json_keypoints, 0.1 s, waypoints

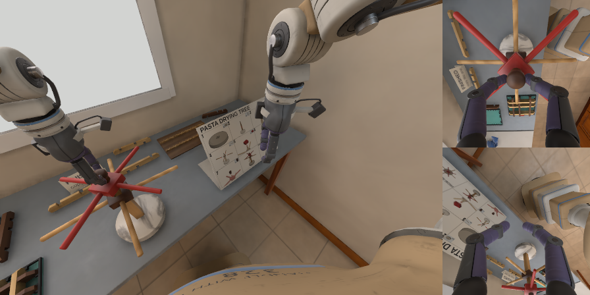R 310 -205 336, 0 0 -100, -92 39 0, 22, tips 0 -20 146, 0 19 147. L 389 207 301, 0 1 -100, -92 -38 -1, 27, tips 0 22 146, 0 -22 146. Base. Camera 97 -24 613, 67 -21 -71, -29 -96 0
{"right": {"points": [310.2, -204.5, 455.9, 329.4, -213.0, 335.9, 290.8, -196.6, 335.9], "thumb": [0.0, -19.6, 146.0], "index": [0.0, 18.9, 146.7]}, "left": {"points": [388.4, 206.3, 420.5, 366.9, 198.5, 300.4, 410.3, 216.4, 300.6], "thumb": [0.0, 21.8, 145.7], "index": [0.0, -21.8, 146.2]}, "base": [0.0, 0.0, 0.000]}

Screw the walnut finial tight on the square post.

{"right": {"points": [309.9, -205.6, 455.8, 330.0, -213.3, 335.8, 290.8, -196.6, 335.8], "thumb": [0.0, -20.0, 146.0], "index": [0.0, 19.0, 146.6]}, "left": {"points": [388.6, 206.2, 420.8, 363.0, 195.6, 300.7, 414.4, 219.1, 300.9], "thumb": [0.0, 27.0, 146.1], "index": [0.0, -27.2, 146.7]}, "base": [-0.1, 0.1, 0.000]}
